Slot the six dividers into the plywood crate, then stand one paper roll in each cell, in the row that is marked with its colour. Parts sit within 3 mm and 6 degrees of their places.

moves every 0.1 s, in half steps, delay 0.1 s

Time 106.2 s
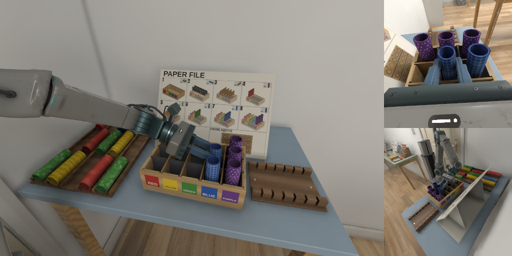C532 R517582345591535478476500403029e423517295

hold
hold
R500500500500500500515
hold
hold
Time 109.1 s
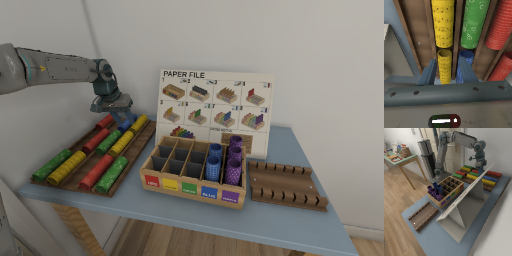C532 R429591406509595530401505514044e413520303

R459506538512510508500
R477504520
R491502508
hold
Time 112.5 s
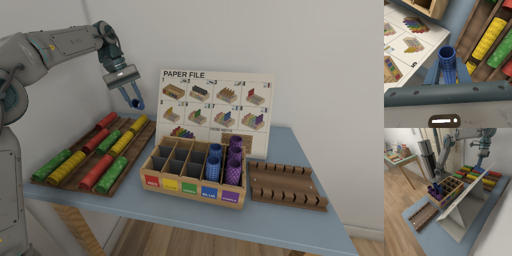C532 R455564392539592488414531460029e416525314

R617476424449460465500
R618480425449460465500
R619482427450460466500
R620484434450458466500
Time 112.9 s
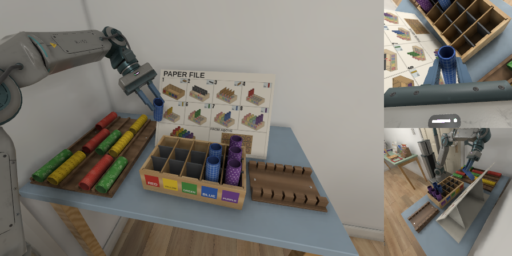C532 R478560377563573473436529428029e418522308

R621488436450458466500
R622492440450460466500
R622496443451460468500
R614504452458466473500
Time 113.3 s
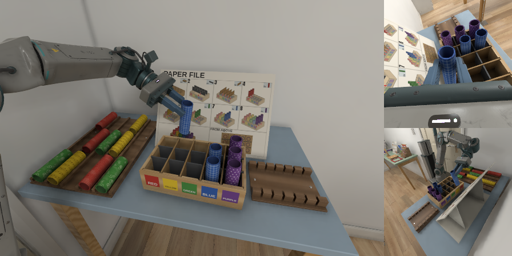C532 R502558364584547473464511407029e421518300

R601514461470476481500
R580518474484486490500
R554516483493492495500
R529510491
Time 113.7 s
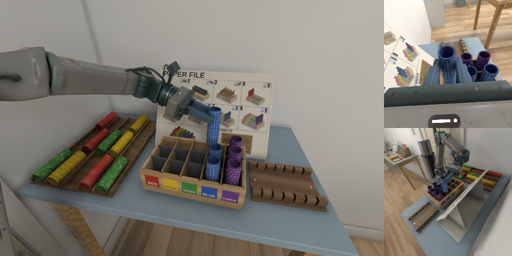C532 R520561358591535477476500403029e424518298

hold
R503502500
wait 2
R500508500
R500516500
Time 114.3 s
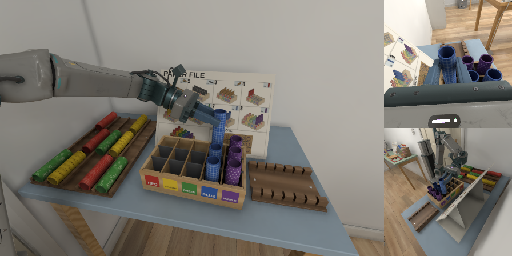C532 R520561358591535477476500403029e424518298

R500530500
R500542500
R500554500e491510523
R500560500
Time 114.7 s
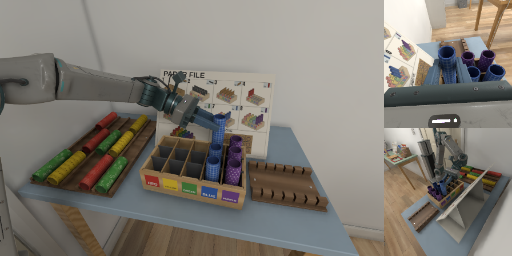C532 R520568358591535477476500403029e424519301

R500558500
R500552500
R500542500
R500528500
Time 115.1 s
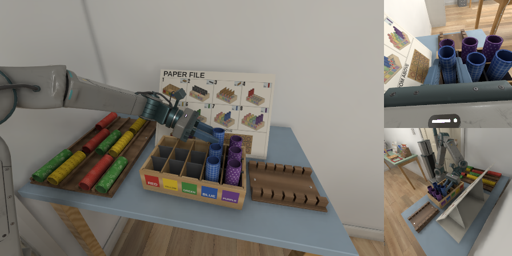C532 R520579358591535477476500403029e423521306

R502516499
R500508500
hold
hold
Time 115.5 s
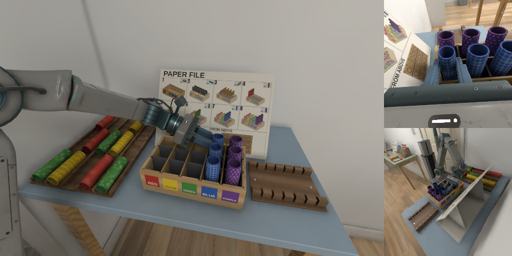C532 R521582358591535477476500403029e423522307

R500502500500500500515
hold
hold
R500498500
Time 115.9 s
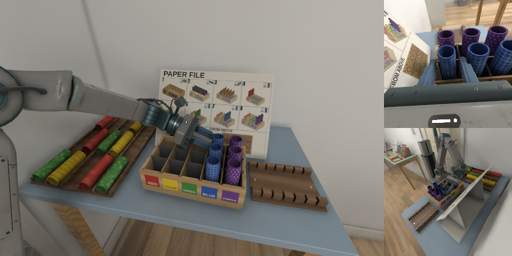C532 R521582358591535477476500403044e423522307

hold
Re493500504
Re484504509
Re479506513
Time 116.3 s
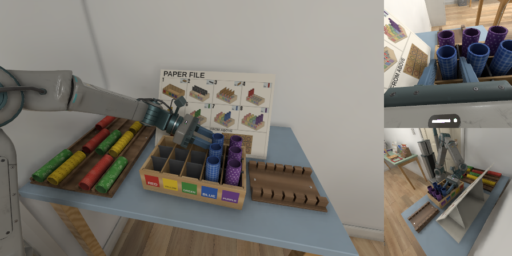C532 R521582358591535478476500403044e421522308

R496496501
R484492503
R466482506
R441472508
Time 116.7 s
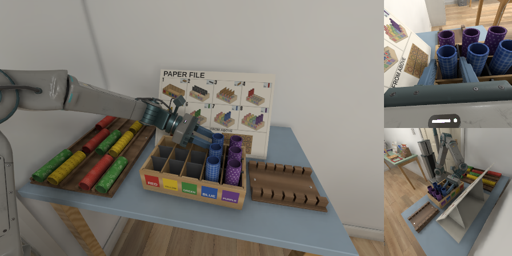C532 R517581359591535477476500403044e419522307

R418470502507506505500
R396480489519518513500
R391494477534530524500
R397504469544540530500
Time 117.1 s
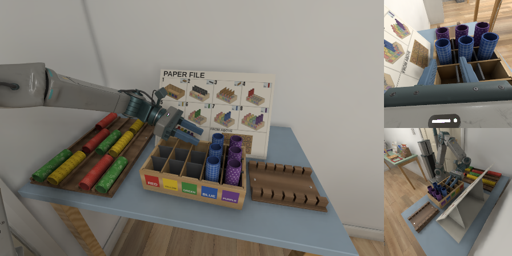C532 R501576358587542474469507405044e417518298

R406512467551546535500
R410518466552550537500
R410520466552550537500
R412522465552550537500
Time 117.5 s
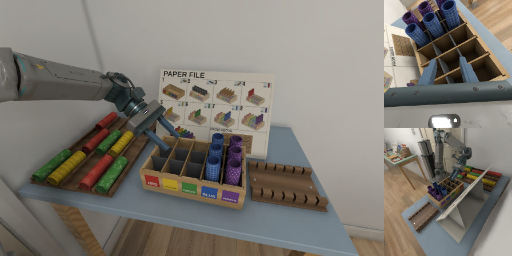C532 R482579352565570471438527426044e420514286

R413524464554550538500
R413524463554550538500
R413524464552548537500
R415524465552548537500e563506383
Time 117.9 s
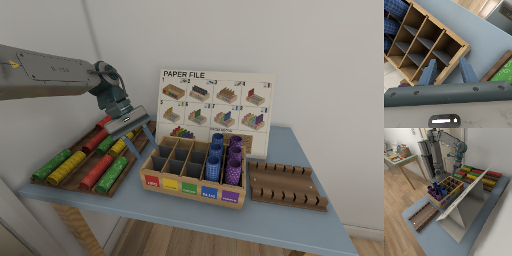C532 R464584345538591484412530462044e428512267

R418524465554548538500
R419522467554548538500
R423520466548544535500
R426520466539538527500
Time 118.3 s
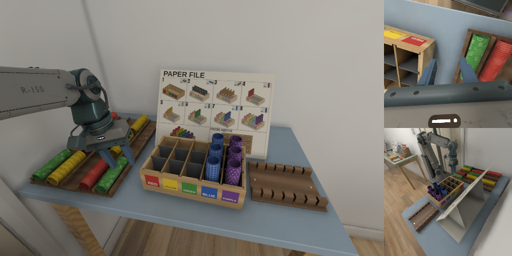C532 R446589338511598515401511505044e439517242

R440516470527526519500
R456512477515514511500
R475506487
hold
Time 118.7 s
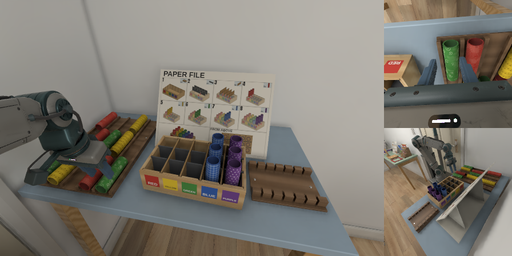C532 R437592333506596527402501518044e441521231

hold
hold
hold
R501506502
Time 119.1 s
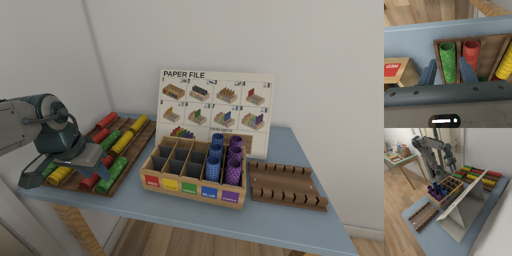C532 R436592333505596527402501518044e442521231

R501514504
R501524507
R503532510
R503538510
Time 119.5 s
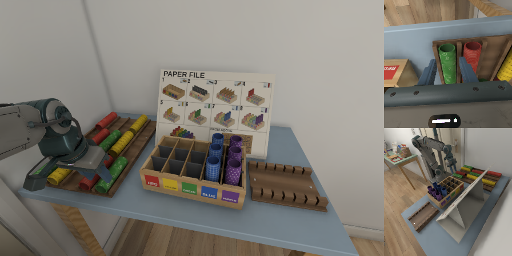C532 R436596334505596527402501518044e441520233

R503538510
R502528509
R500520506
R500510503
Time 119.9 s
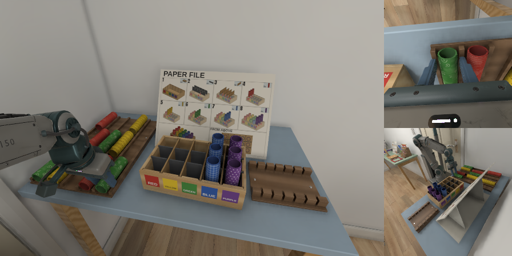C532 R437602336505596527402501518044e439518237

hold
hold
R500502500500500500480
hold
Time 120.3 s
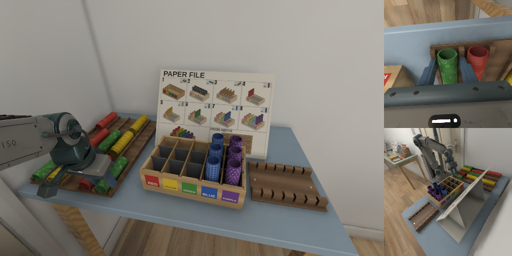C532 R437602336505596527402500518032e439518237

hold
hold
R501500502
R501490502500500500492
R501472502499498498500e510502494
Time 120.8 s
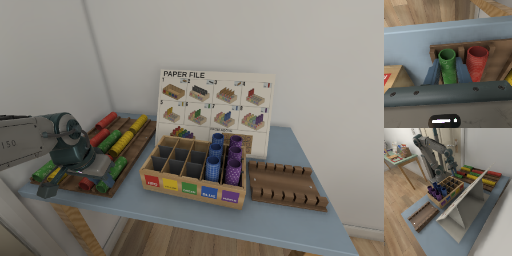C532 R437602336505596527402500518029e439518237

R506444498492492494500
R513424497481484487504
R526414496465472477500
R540414497451460468500
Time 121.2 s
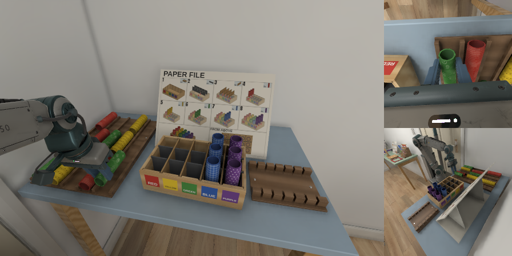C532 R439590335509598519401507510029e440517240

R557418499442454463500
R568424500439452460500
R579430503441452459500
R586436505441452459500
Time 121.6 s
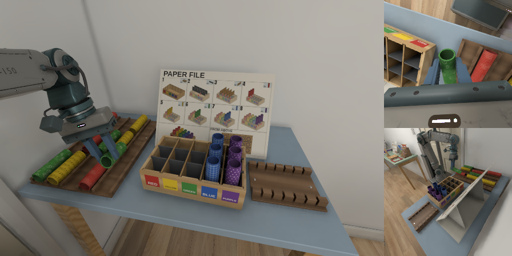C532 R450574335532594488408528472029e433513257

R595444506441452459500
R597450506441452459500
R600456506441452459500
R603462507441452459500
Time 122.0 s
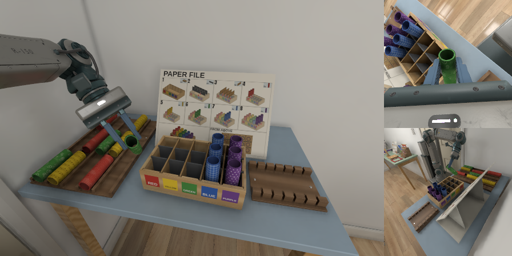C532 R469563336562572469432530433029e427512268

R605472502441452459500
R602480499443452462500
R595494497451458468500
R585504495462468474500
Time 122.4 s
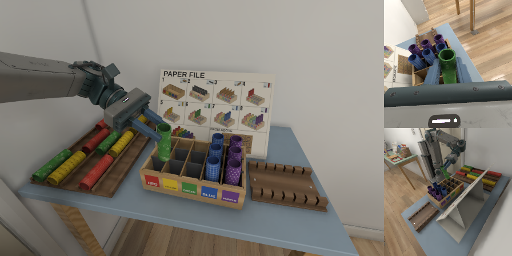C532 R489557336587539471464511407029e427512269

R566510494477480485500
R543510495489490493500
R520508496
R507504499499498498500
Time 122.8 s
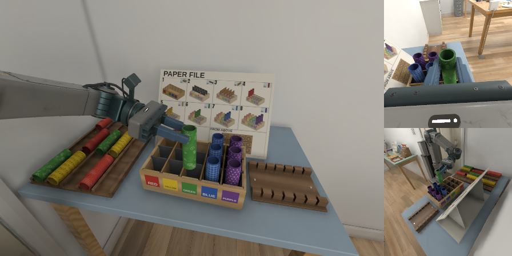C532 R501559335593527476476500403029e427512269

hold
hold
hold
R500506500
R500516500
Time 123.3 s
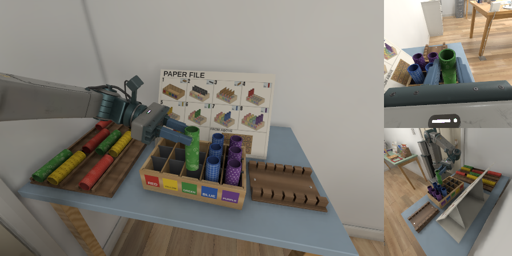C532 R501560335594527477476500403029e427512269

R502530499
R502544499
R500554500
R498560501
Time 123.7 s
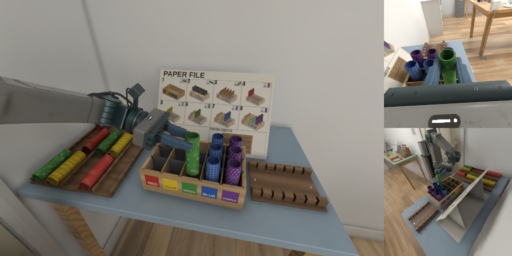C532 R501566335594527477476500403029e426512273

R500558500
R500552500
R500540500
R500528500
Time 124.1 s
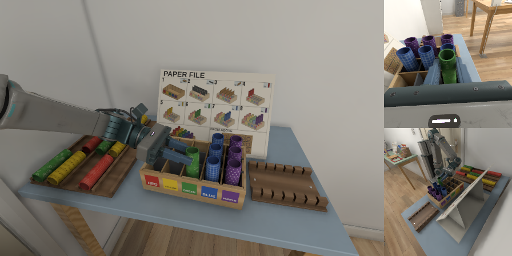C532 R501577335594526477476500403029e423513280

R500518500
hold
R500502500
hold
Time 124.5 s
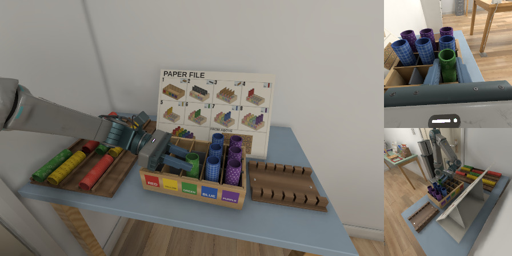C532 R501580335594527477476500403029e423513281

hold
R500500500500500500515
hold
hold
hold
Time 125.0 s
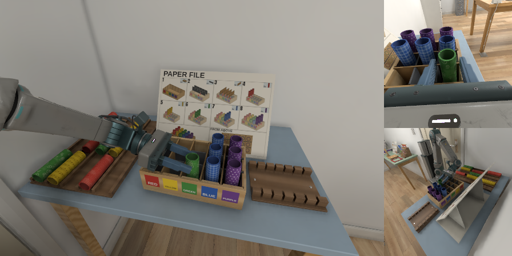C532 R501580335594527477476500403044e423513281

R493498501
R484494503
R464486507
R441478511
R413478512505504503500
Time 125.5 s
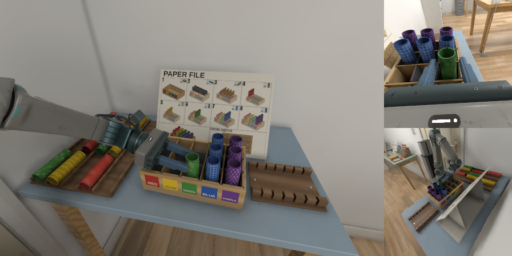C532 R496579336594527477476500403044e423513279

R390486510513512510500
R379498506527524519500
R378508502538536528500
R382516498546542535500
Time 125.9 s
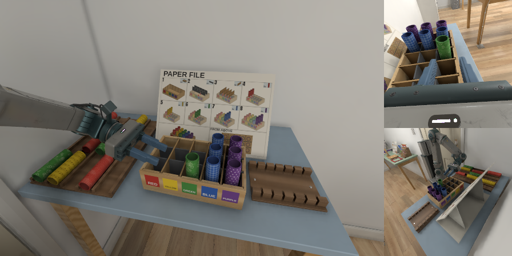C532 R475576338588538472466510406044e421513277

R385520498550546536500
R385522498550546536500
R382524501550546536500
R382524501551546538500
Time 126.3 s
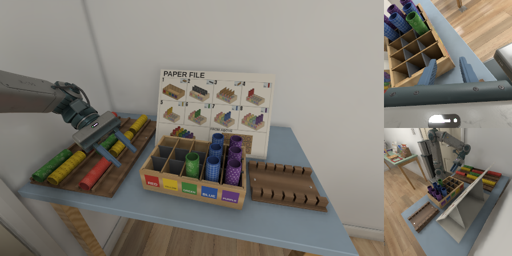C532 R451580338566567467436527428044e422512274

R384524502551546538500
R383522505551546538500e528500462
R383522508551546538500
R383520508551546538500
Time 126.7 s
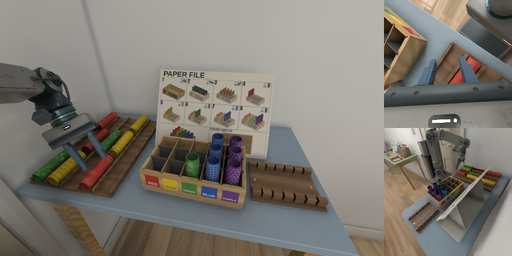C532 R428585339538590479412528461044e426512267

R385518507551546538500
R384516509551546538500
R386514511551546538500
R390512510544540533500
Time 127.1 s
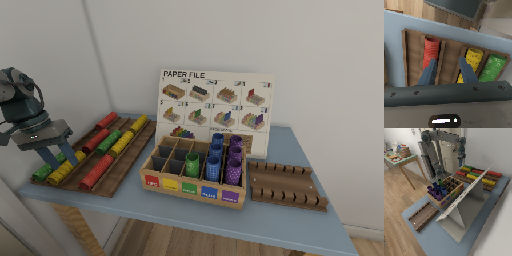C532 R405589341512599506401512498044e433513257

R399510508533530527500
R417508505520518517500
R444506503511510509500
R469504500
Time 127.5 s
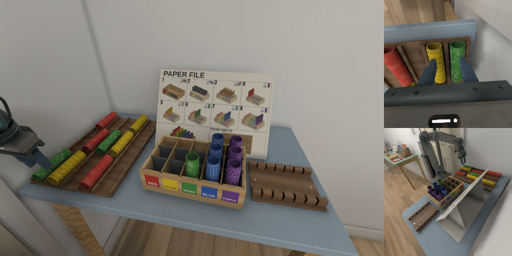C532 R386591342500597525402496517044e432513256

hold
hold
hold
R500506503
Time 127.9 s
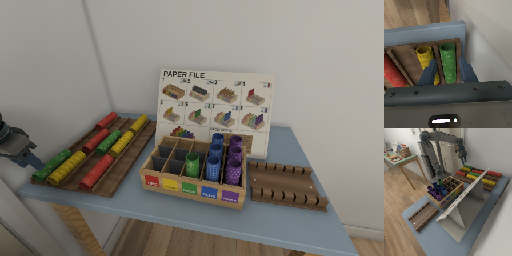C532 R384591342499596526402495518044e432513256

R500512506
R501524507
R501534510
R501540510
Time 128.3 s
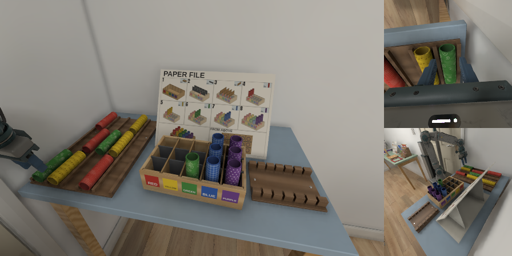C532 R384595344499596526402494518044e430513258

R499538511
R501528507
R500518506
R500508503
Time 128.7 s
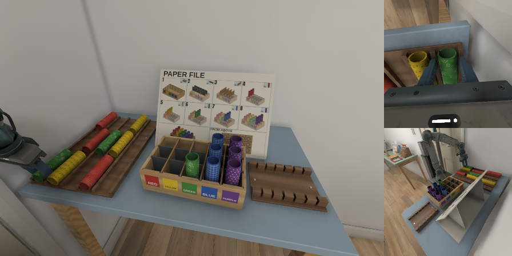C532 R384602345499597526402495518044e428512261

hold
hold
R500502500500500500480
hold
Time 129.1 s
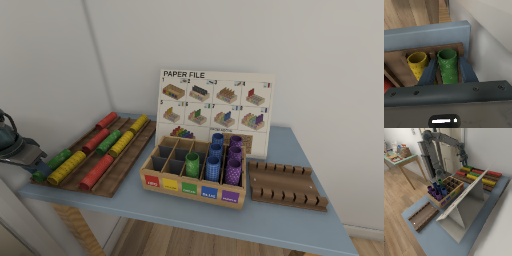C532 R384602346500597526402495518033e427512261

hold
hold
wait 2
R500494500500500500492
R500482500
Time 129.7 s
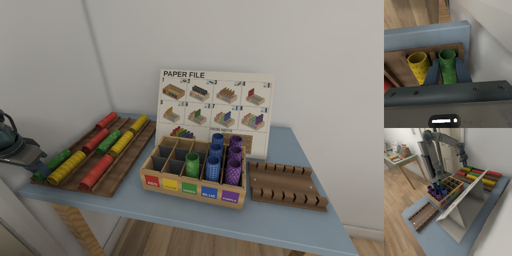C532 R384602345500596526402495518029e427512261

R508460501500498500500
R518436500496496498504e522502486
R543418500487488490500e519502494
R572412501473476481500
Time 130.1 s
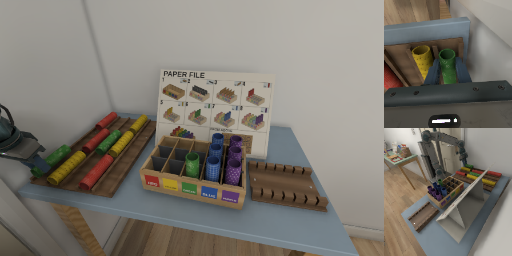C532 R388590345501597523401498514029e431513259

R599418502461468473500
R616430503453462467500
R625442504450460464500
R631450506450458464500
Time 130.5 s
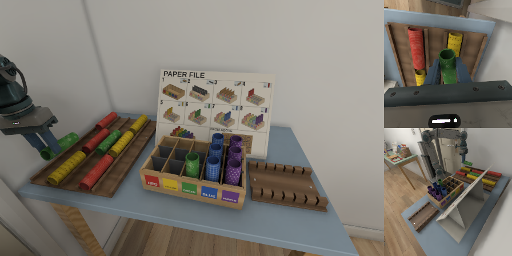C532 R406577345515599499402515491029e427512265

R634456506450458464500
R636460508450458464500
R637462509452458462500
R638464511452456462500
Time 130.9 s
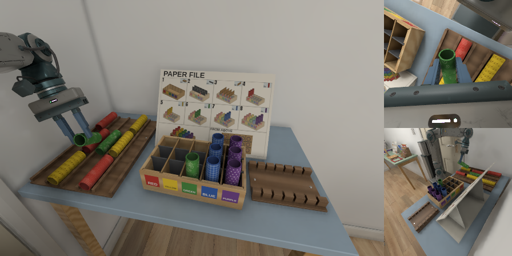C532 R433568346541588475414528457029e421513275

R639466512450456464500
R639468512450458464500
R641470511450458464500
R640472509452456462500
